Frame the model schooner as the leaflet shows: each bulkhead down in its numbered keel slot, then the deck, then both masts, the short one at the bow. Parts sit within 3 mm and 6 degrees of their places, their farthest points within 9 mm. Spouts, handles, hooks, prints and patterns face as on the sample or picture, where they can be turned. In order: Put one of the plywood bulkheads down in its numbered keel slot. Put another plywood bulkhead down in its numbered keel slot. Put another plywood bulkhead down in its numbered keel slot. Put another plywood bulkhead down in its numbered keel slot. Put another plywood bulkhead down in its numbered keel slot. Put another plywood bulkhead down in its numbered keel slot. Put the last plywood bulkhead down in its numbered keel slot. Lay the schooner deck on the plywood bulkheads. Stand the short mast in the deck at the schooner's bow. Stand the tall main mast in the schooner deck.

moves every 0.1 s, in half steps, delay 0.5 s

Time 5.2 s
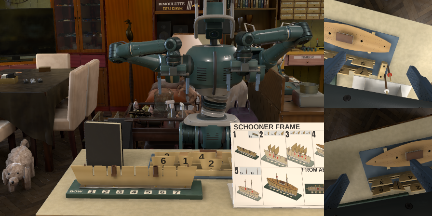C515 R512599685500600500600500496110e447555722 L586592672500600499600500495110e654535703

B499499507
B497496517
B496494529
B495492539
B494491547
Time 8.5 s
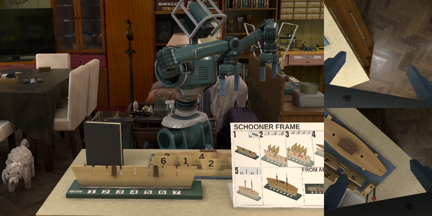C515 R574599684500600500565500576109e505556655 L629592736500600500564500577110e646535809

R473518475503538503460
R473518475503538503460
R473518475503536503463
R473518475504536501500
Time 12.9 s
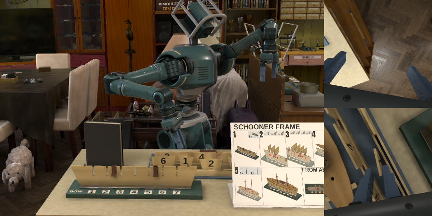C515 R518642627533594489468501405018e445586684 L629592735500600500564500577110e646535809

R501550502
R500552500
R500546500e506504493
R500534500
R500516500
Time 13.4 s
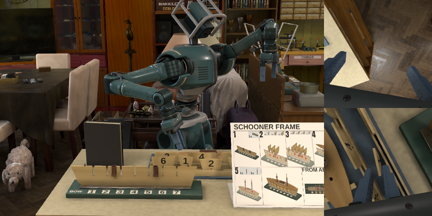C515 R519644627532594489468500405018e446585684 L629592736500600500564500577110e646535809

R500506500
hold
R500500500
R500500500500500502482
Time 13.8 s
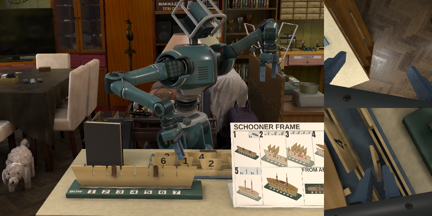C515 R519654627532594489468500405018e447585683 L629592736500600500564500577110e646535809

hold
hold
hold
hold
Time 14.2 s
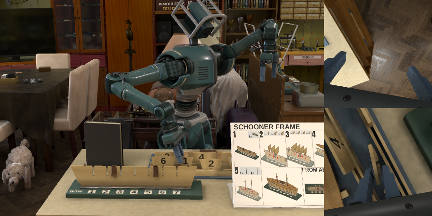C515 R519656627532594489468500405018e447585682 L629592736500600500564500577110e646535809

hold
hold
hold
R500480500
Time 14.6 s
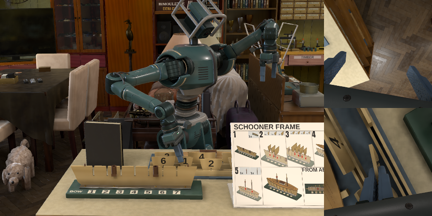C515 R519656627531594489468500405004e447585682 L629592736500600500564500577110e646535809

R500458502
R500432502
R500414502
R494412499500502498500e493510511
R487422495500504498500
R472446489500512500500
R457470481500520500500
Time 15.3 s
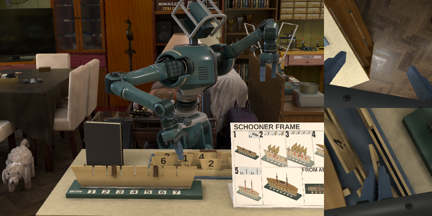C515 R518650627531594489468500405004e446585684 L629592735500600500564500577110e646535809

R440486474500528500500
R429492470502532500500e485514525
R422494468502534500500
R420494465500536500500
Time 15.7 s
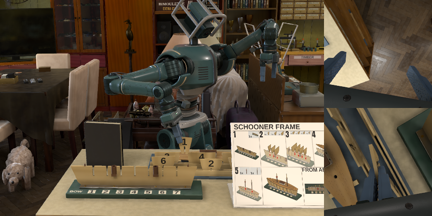C515 R517632626532594488465500406004e445586686 L629592736500600500564500577110e646535809

R418494467500536502500
R420492467500536502500
R420492465500536500500e495506511
R420494467500536500500e499510506
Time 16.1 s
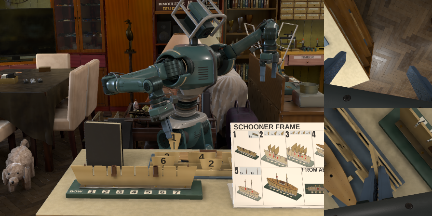C515 R503629621529594482446500416004e442588691 L629592736500600500564500577110e646535809

R420494467500536500500
R420492467500536500500
R420492467500536502500
R420492467500536502500
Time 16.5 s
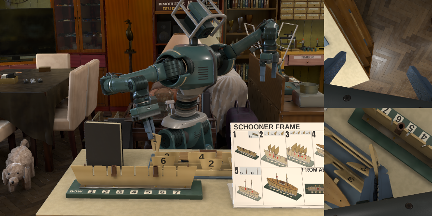C515 R486627614522594475426500433004e440589694 L629592736500600499564500577110e646535809

R420494467500536500500e505496489
R420494467500536500500e508496484
R420494467500536500500e511496482
R423494470500536502500e512492478
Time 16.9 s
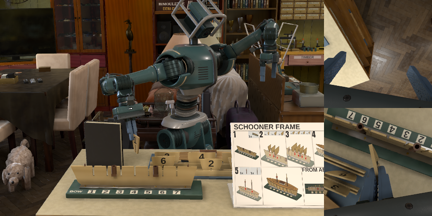C515 R468625607515594470410501456004e440588695 L629592736500600499564500577110e646535809

R430502474500532502500
R446510478500524502500
R467520485500516500500
R482524491500510500500
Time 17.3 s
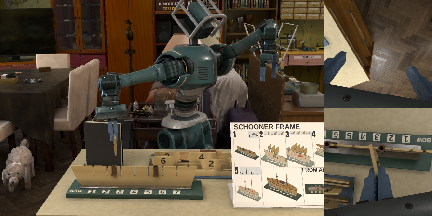C515 R450624600507594467402501481004e441587691 L629592735500600499564500577110e646535809

R493516496
hold
hold
hold
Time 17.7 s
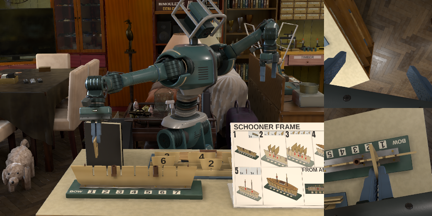C515 R436625595499594467400500502004e443585687 L629592736500600500564500577110e646535809

R502512500500500502500
R502524500
R500528500500498502500
R500524500
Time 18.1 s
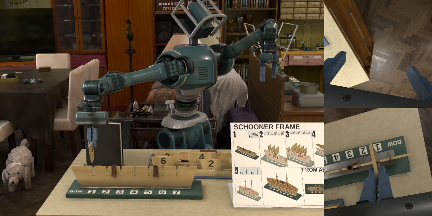C515 R435628594498594467400500505004e444585687 L629592736500600500564500577110e646535809

R500526500
R500530500
R498534500
R498534500
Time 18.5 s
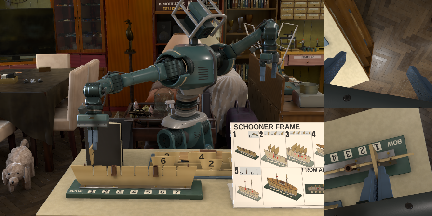C515 R435632594497594466400499504004e443586688 L629592736500600500564500577110e646535809

R498524500
hold
hold
hold
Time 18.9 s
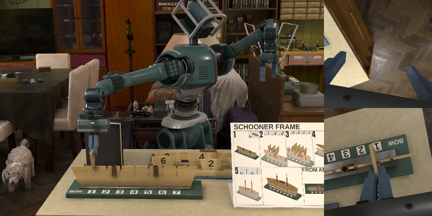C515 R435637594497594466400499504004e443587688 L629592736500600499564500577110e646535809

R498514500501502502500e502508499
R498524500
R498532500
R498536500
R498538500
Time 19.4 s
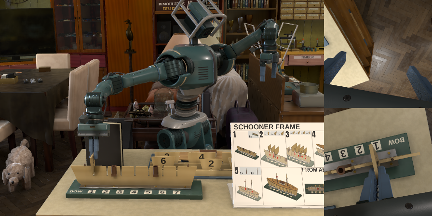C515 R435639594498594466400499504004e443587688 L629592736500600499564500577110e646535809

R498538500
R498536500
R498532500
R498522500
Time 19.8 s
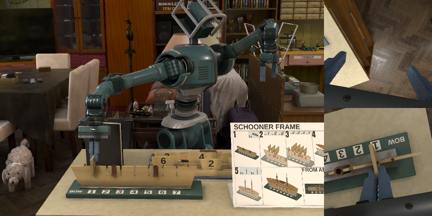C515 R435643594496594466400498505004e443588688 L629592736500600499564500577110e646535809

R498514500
hold
hold
R498506500
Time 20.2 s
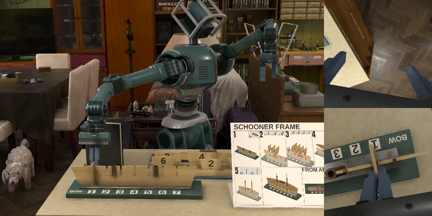C515 R435649594496594465400498505004e444589688 L629592736500600499564500577110e646535809

R500502500500500500500
R500500500
R500500500500500500511
hold
hold
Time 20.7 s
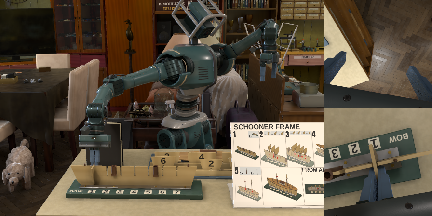C515 R435650594496594466400498505004e444589687 L629592736500600499564500577110e646535809

hold
hold
hold
R500480500
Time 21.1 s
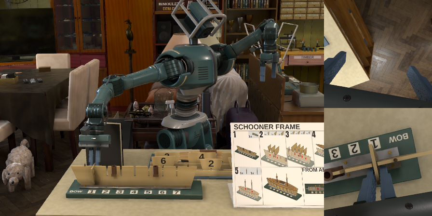C515 R435650594496594466400498505015e444589688 L629592736500600500564500577110e646535809

R500456500500500500503
R504440501500498500500e497496505
R514438503500494500500
R531456508500488500500
R549478510500480500500
R569494513500470500500
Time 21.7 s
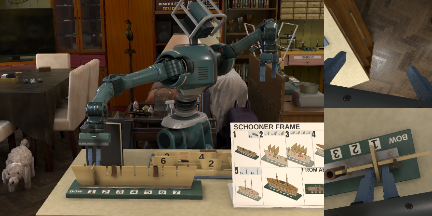C515 R435645594496594466400498505018e443588688 L629592735500600500564500577110e646535809

R584502517500464500500e495510513
R592506521500462500500
R593504522500462498500
R592504521500462498500
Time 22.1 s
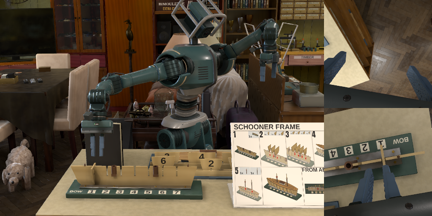C515 R442636596499594465400498496018e442587690 L629592736500600500564500577110e646535809

R593504522500460498500
R593504522500460498500e507504487
R593504522500462500500e511504482
R593502522500462500500e511498482
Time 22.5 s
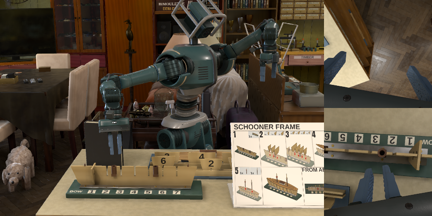C515 R461637600509594466405498469018e441588692 L629592736500600500564500577110e646535809

R592502521500462498500e514494477
R592504521500462498500
R591504523500462498500
R591504523502460500500
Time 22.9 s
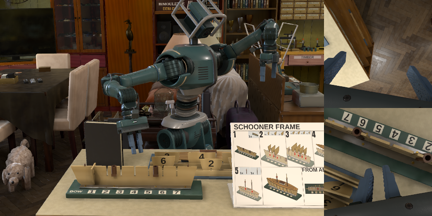C515 R481638604518594471418498443018e442589690 L629592736500600500564500577110e646535809

R591504523500460500500
R591504523500462498500
R591504523500462498500
R589502523500462500500
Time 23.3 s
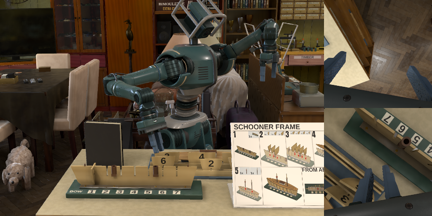C515 R501638609526594478437499422018e445586685 L629592735500600500564500577110e646535809

R589504523500462500500
R583508521500464498500
R572514518500470498500
R548520512500480500500
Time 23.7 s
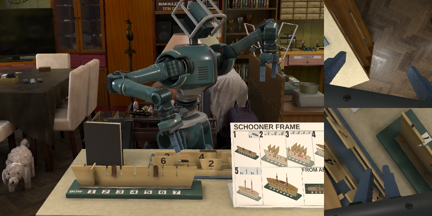C515 R521639614532594487463500407018e452582676 L629592736500600500564500577110e646535809

R525524506500488500500
R510516502
hold
R500500500
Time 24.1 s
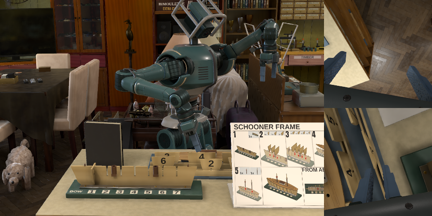C515 R539641618534594496488500401018e462579667 L629592736500600500564500577110e646535809

hold
R500502500
R500514500
R500528500500498502500
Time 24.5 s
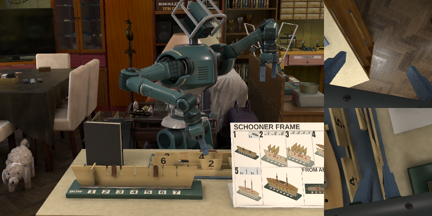C515 R542645619534594498494500400018e464578665 L629592736500600500564500577110e646535809

R498538500
R498542500
R498538500
R500528500
R502512500
hold
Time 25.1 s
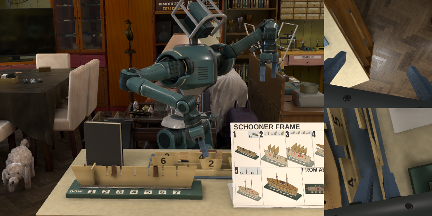C515 R542649619534594498495500400018e466578665 L629592736500600500564500577110e646535809

hold
R498500500500500500482
hold
R500500500
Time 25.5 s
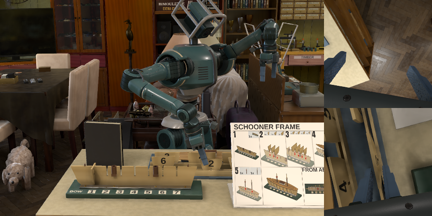C515 R542656619534594498495500400018e467579664 L629592736500600500564500577110e646535809

hold
hold
hold
hold
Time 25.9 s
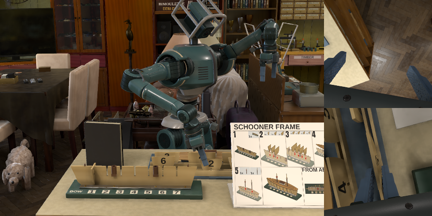C515 R542656619534594498495500400006e467579664 L629592736500600500564500577110e646535809

hold
R500480500
R500454500
R500424502
R500408502
R492410498500504500500
R483426496502508500500
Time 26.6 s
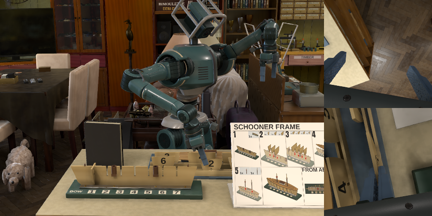C515 R542656619534594498495500400004e467579664 L629592736500600500564500577110e646535809

R465454491502516500500
R452476486500524500500
R437490482500532500500e463522530 Le500500500
R425494479500536500500
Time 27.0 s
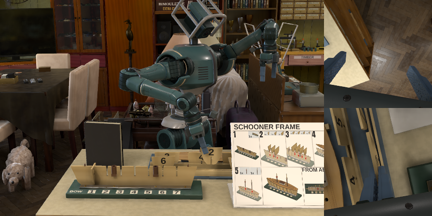C515 R542639619534594497494499400004e463578666 L629592736500600500564500577110e646535809

R422496476500538500500
R421498478500538502500
R421498478500538502500
R421496478500538500500
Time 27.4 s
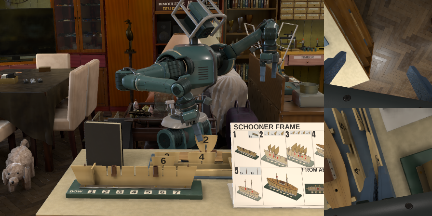C515 R533630617533594493480500402004e457580671 L629592736500600500564500577110e646535809

R419496477500538500500e478520529
R421496478500538500500e480520528
R421494478500538500500e483516525
R419494477500540502500e486512521
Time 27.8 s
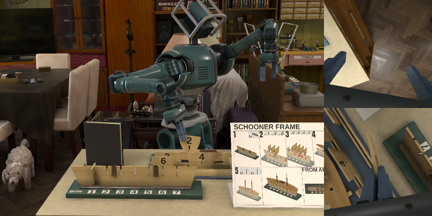C515 R516629612530594484453499412004e450585679 L629592736500600500564500577110e646535809

R419496479500540502500
R419496477500538500500
R419496477500538500500
R421496480500538502500
